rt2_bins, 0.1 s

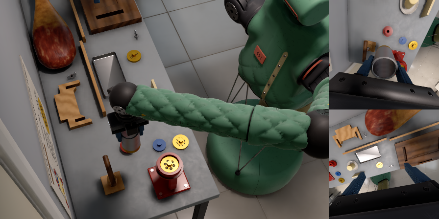R 594 -496 346, 0 0 -100, -34 -94 0, 110. L 776 21 252, 0 0 -100, -96 26 0, 58. Camera 1048 578 1439, -30 -41 -86, -82 57 1

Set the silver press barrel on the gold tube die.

0 129 128 128 128 128 128 0 117 144 127 128 128 139 144
